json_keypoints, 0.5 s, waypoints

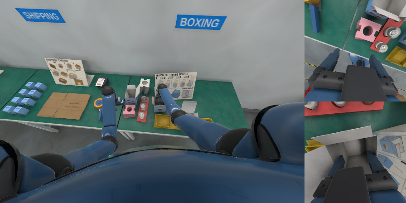R 582 -149 118, 0 0 -100, 99 -12 0, 72. L 508 224 237, 0 0 -100, 0 -100 0, 94. Base. Camera 97 -8 990, 50 -6 -87, -12 -99 0
{"right": {"points": [582.5, -149.0, 237.9, 536.0, -143.6, 118.1, 627.9, -154.4, 117.7]}, "left": {"points": [507.7, 224.4, 357.0, 507.6, 167.4, 237.0, 507.6, 281.4, 237.0]}, "base": [0.0, 0.0, 0.000]}

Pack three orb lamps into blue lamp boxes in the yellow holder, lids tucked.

{"right": {"points": [585.2, -170.7, 283.8, 535.7, -157.1, 164.5, 632.0, -181.9, 163.2]}, "left": {"points": [507.4, 224.3, 357.0, 507.4, 167.3, 237.0, 507.4, 281.3, 237.0]}}
